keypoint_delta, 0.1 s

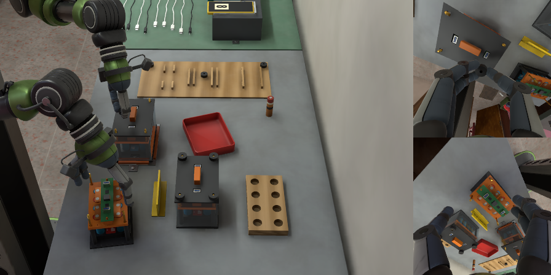R -214 831 730, 0 100 0, -86 0 51, 106, tips 0 -62 145, 12 61 146, -12 61 147. L -209 847 999, 0 100 3, 35 3 -94, 10, tips 0 15 144, 12 -13 146, -12 -12 146. Base. Camera 1004, 0 69 73, 100 0 0

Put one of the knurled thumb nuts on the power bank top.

R500500500504500497496500502t500500500i500500501m500500500 L481499475494500509505501491t500488495i500509497m500511495 B500500500
